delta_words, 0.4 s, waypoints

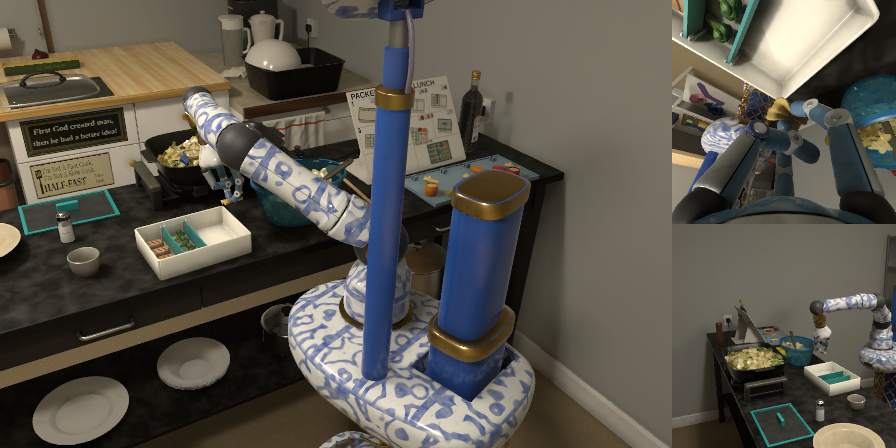R -259 716 1377, 26 95 -17, 73 -8 68, 25, tips 0 29 102, 14 9 147, -14 8 147. Base. Camera 1690, 1 50 87, 100 -2 0

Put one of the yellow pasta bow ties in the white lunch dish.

R left 4 down 60 near 23 tipnear 10 cw 6 tipright 7 close 15t500500500i495500498m505499498
